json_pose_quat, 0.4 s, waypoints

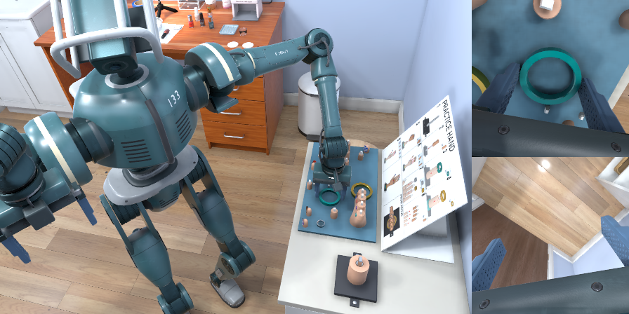R 306 -282 490, 0 0 -100, 0 100 0, 110. L 299 428 29, 0 -1 -100, -77 -64 0, 68. Base. Camera 837 -217 1036, -61 36 -70, 59 80 -10
{"right": {"position": [0.306, -0.282, 0.490], "rotation": [0.000, 0.001, 1.000, 0.000], "gripper": 0.110}, "left": {"position": [0.299, 0.428, 0.029], "rotation": [0.002, 0.905, -0.425, 0.003], "gripper": 0.068}, "base": [0.000, 0.000, 0.000]}

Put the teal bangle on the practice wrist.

{"left": {"position": [0.299, 0.428, 0.035], "gripper": 0.061}}
